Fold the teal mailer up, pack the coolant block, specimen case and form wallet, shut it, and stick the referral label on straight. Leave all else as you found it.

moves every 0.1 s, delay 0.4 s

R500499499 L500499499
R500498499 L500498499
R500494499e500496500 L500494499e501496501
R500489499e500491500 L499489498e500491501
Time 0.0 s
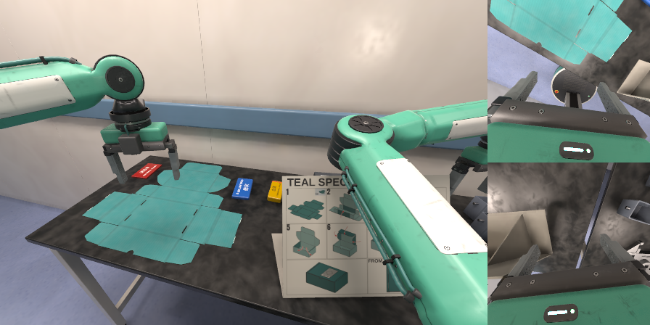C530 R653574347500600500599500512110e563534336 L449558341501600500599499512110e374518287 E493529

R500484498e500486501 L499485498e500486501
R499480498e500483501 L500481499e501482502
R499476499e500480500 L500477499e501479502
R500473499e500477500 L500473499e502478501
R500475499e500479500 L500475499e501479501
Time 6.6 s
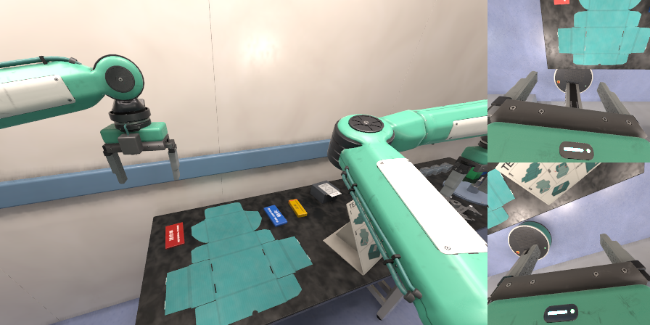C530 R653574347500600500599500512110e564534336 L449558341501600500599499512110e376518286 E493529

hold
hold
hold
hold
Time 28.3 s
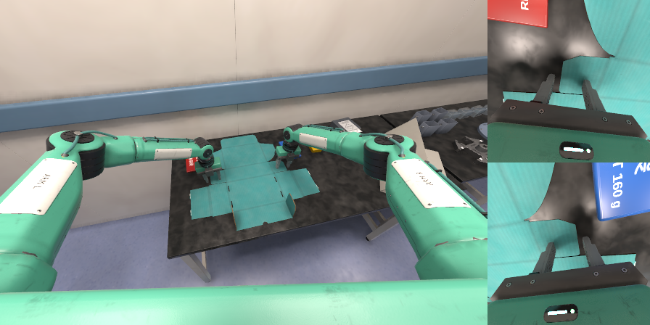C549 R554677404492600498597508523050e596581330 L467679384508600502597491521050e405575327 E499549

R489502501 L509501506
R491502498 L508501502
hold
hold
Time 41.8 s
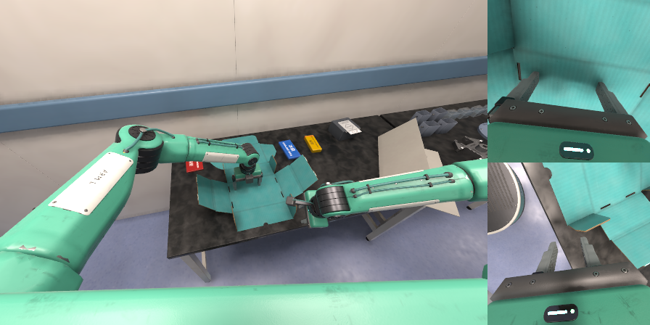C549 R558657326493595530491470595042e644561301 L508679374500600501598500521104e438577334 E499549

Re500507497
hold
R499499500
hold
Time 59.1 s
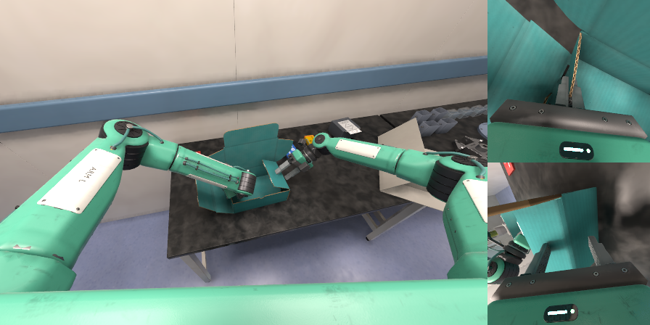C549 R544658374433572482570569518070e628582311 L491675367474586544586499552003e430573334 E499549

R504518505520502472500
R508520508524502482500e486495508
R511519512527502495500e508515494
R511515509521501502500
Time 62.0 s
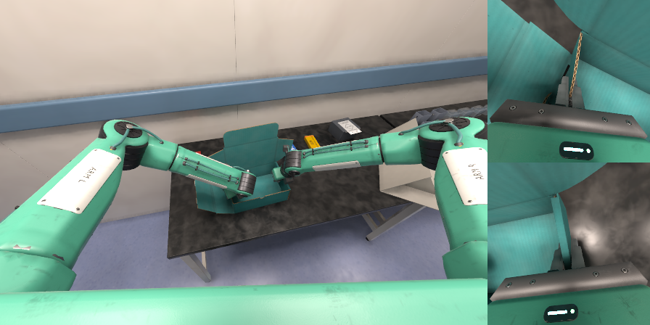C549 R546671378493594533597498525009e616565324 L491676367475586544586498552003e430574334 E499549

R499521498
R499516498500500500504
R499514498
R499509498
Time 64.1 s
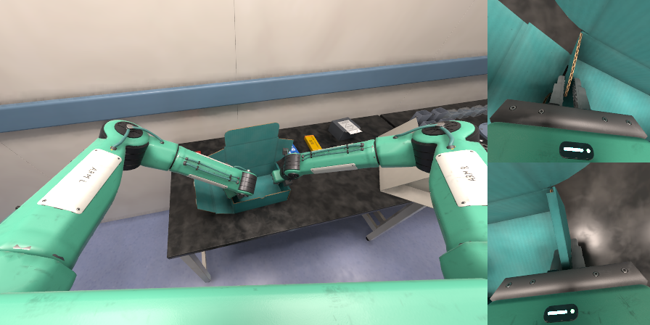C549 R546675378492594532597500526010e615568324 L491675367474586544585499552016e430574334 E499549

L509468482e499482503
L509462480502501499500e497478503
L498462482497505494500e477472500
L484462485492511488500
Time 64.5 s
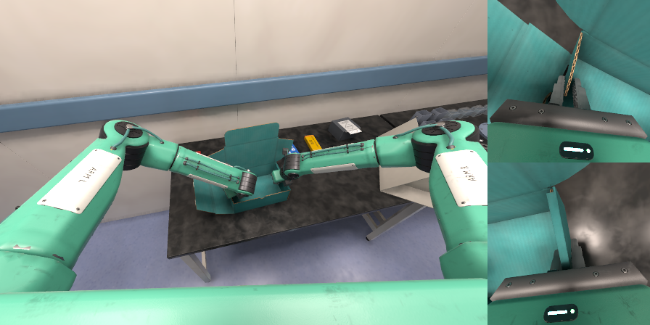C549 R546675377492594532597500526010e615567324 L491674366474586544585499552016e430573333 E499549

L473462488488515482500
L467462487486518479500
L464464488487518478500e414476459
L462468488489516478500e421481452
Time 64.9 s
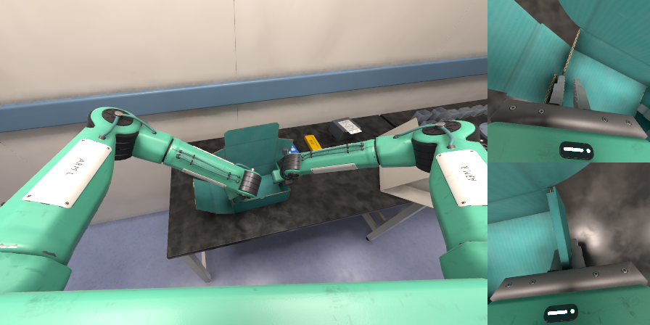C549 R545675377491594532597500526010e615567324 L494660358479587545587496549016e425564334 E499549

L457479488493513476500e425493443
L450491488496509475500e427508433
L446499489497505476500e437517432
L449502490498504478500e452522435
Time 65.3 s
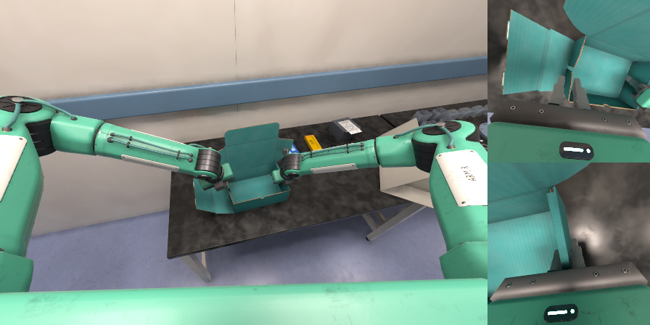C549 R546676377492594532597500525010e616568324 L481644353514595529593478529016e391552322 E499549

L459502493500503482500e468518449
L473501495500502488500
L487499498500501494500
L496499499
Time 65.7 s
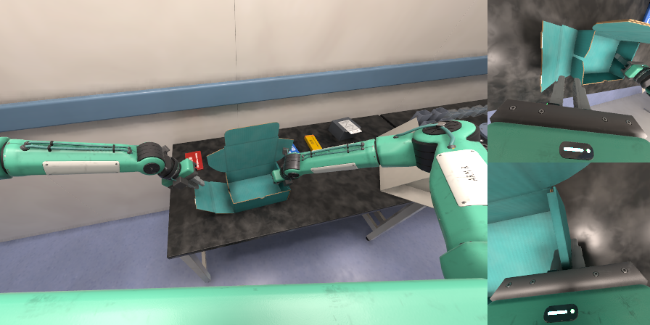C549 R546675377492594532597500526009e616567324 L461639348549586518584449519016e361553296 E499549

L500500499500500499500
hold
hold
hold
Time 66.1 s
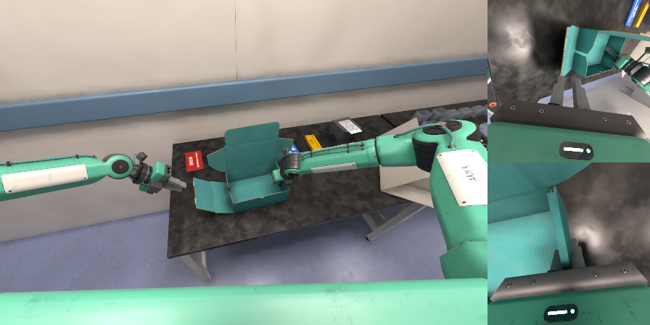C549 R546675377492595532597500525009e616567324 L448639346565575516573434517016e351558279 E499549

hold
hold
L503500499
hold
hold
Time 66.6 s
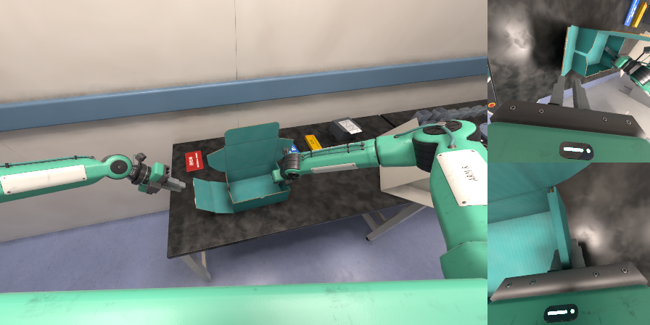C549 R546675377492594532597500525009e616567324 L447639346565574516572433517016e351558279 E499549

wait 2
R501503498 L500500499 B500499501
R500503497 B501498502
R500503496 L499499498500501501500 B502497502
R499503496501501501500 B502495502
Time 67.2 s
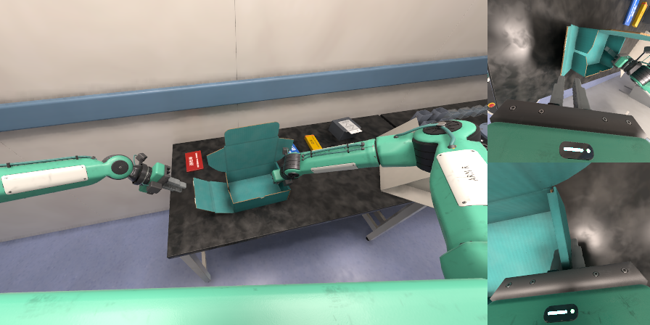C549 R546675377492594532597500525009e616567324 L448639346565574516572433517016e351558279 E499549

R499503496 L499499498 B502494503
R500503495501502500500 L498499498500501500500 B503493504
R500503494 L497499498 B504493505
R499503493 L497500498500501500500 B504491506
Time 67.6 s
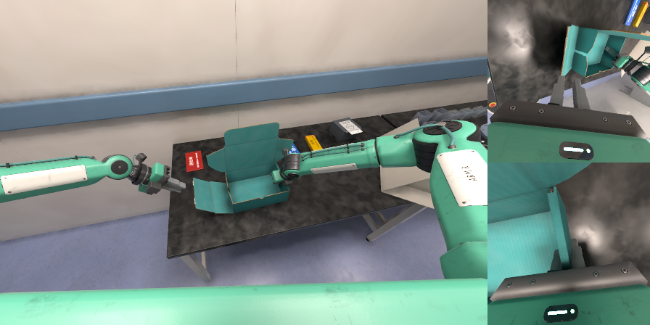C549 R545675377492594532597500525009e616567324 L447639346565575515573433517016e351558279 E499549

R498503493501501500500 L497499497500501500500 B504490506
R498503492501502501500 L497499497500502500500 B504489506
R498503492 L497499497 B505489507
R498503491501502500500 L496499497500501500500 B505488508
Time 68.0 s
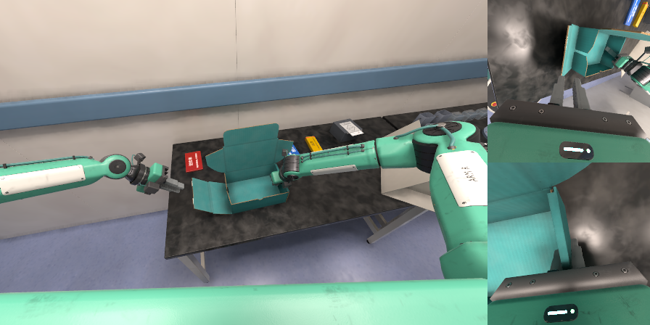C549 R545675375492594532597500523009e616568323 L446639345565575514573433516016e350559278 E499549

R498503491 L495499497500502500500 B506488508
R497503490501502500500 L495499497 B506487508
R497503490501502500500 L495499497500502500500 B506486509
R496503490501502500500e497502501 L495499497 B506485509
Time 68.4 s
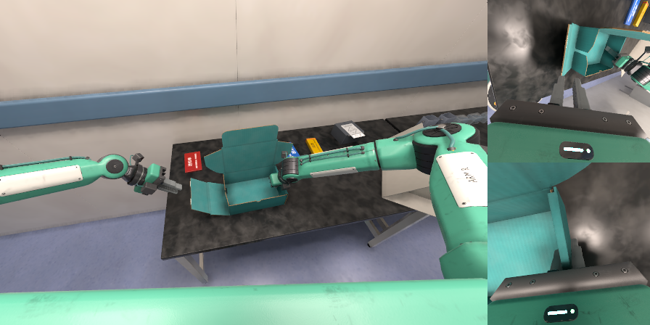C549 R543675372493594532598500521009e616569323 L444639344566574513573433515016e349559277 E499549

R496503489 L495499496500502500500 B506485509
R496503489501502500500 L495500496500502500500 B507485509
R497503488501502500500 L494500496500502500500 B507484510
R497503489501502500500 L494499497500502500500 B507484510
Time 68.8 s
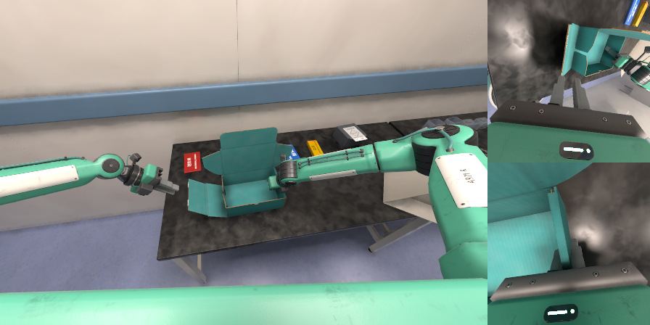C549 R541675368494595532598500519009e616570323 L442639343566574511573433513016e348559274 E499549

R497503489501502500500 L494499497500502500500 B507484510
R496503489501502500500 L494498496500502500500 B507484510
R496503489501502500500 L494499497500502501500 B507484510
R496503489 L494499497500502501500 B507485509
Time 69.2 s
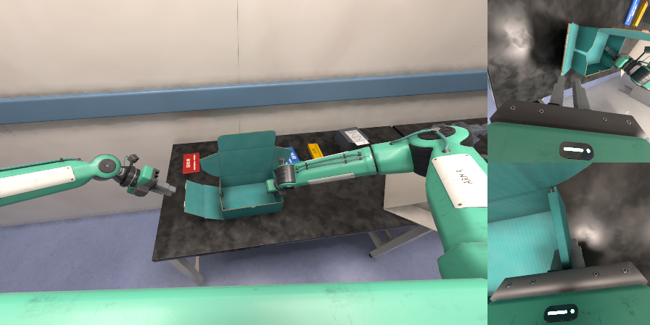C549 R539675364495595532599500516009e615571323 L439640342566574509573433511016e348560272 E499549

R496503490501502500500 L494499497500502500500 B506485509
R497503490 L494500497500502500500 B506485509
R497503490502502500500 L495500496500502500500 B506485509
R497503490 L496499497500502500500 B506486509
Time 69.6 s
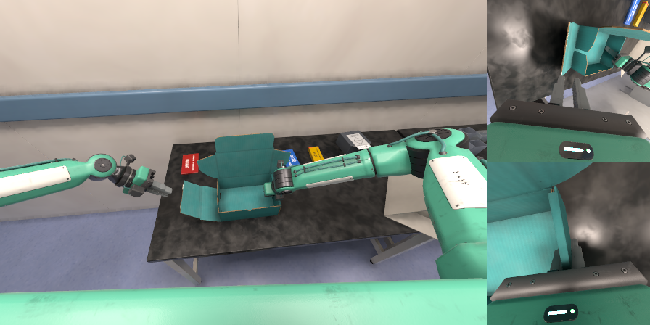C549 R536675360496595532599500512009e614572323 L436640341566575507574433508016e347560270 E499549

R496503491502501500500 L495499498 B506486509
R497503491501501500500e494504502 L495498498500501500500 B506487508
R497503492501501500500 L496499497500502500500 B506488508
R498503492501501500500 L496499498 B505489507
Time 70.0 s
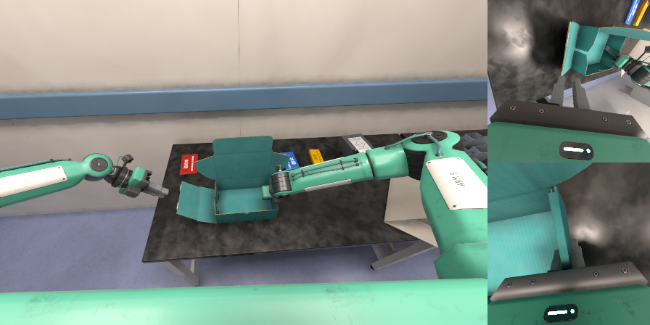C549 R534675356497595532600500510009e614574323 L433640340567574505574433506016e346560269 E499549

R498503493501501500500 L496499498501501500500 B504489506
R498503493501501500500 L497499498501501500500 B504490506
R499503493501501500500 L498499498500501500500 B504491506
R499503494 L498499499 B504492505
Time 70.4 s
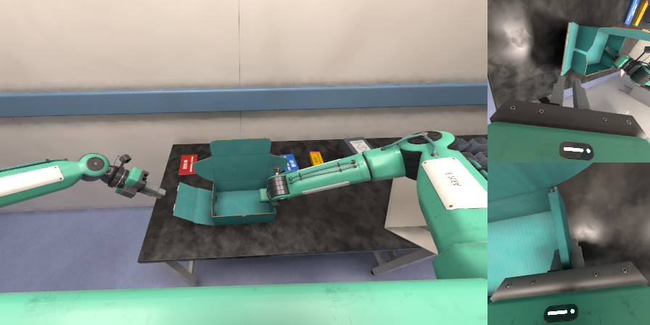C549 R532675353497595533600500507009e612575324 L431640339567574504574433505016e346560267 E499549

R499503495 L497499498500501500500 B503493504
R500503496502500500500 L498499498 B502494504
R500503497502501500500 L499499498500501501500 B502495503
R501503497 B502497502
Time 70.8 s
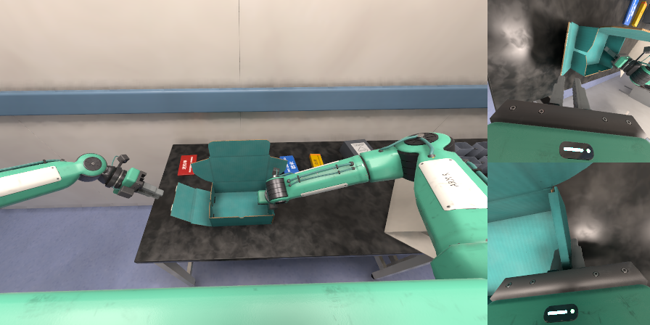C549 R530675351498595532600500505009e611576324 L429640339567574503574433503016e346560266 E499549

B501498501
R502503498
L500499499
hold
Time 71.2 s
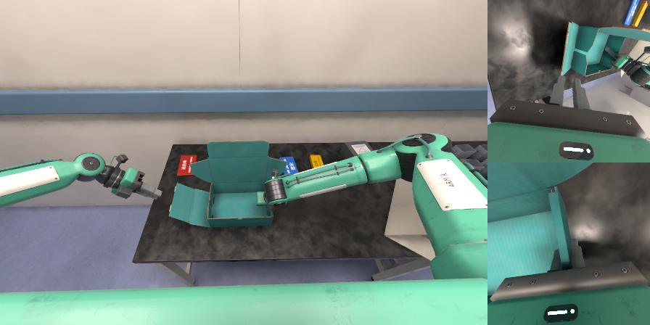C549 R529675349498595533600500505009e611577325 L428640339567575502575433502016e346560265 E499549

hold
R502503499
hold
hold
